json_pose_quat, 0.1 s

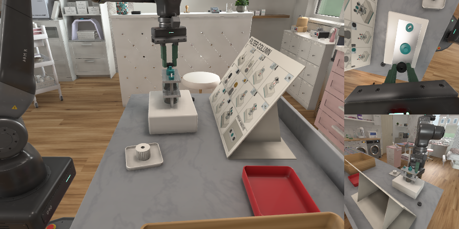R 516 281 197, 0 0 -100, -93 -36 0, 26. Base. Camera 547 -520 413, -3 88 -47, 100 2 -2
{"arm": {"position": [0.516, 0.281, 0.197], "rotation": [0.002, 0.824, -0.567, 0.001], "gripper": 0.026}, "base": [0.000, 0.000, 0.000]}

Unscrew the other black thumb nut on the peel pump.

{"arm": {"position": [0.517, 0.281, 0.198], "rotation": [0.003, 0.941, -0.338, -0.003], "gripper": 0.000}}
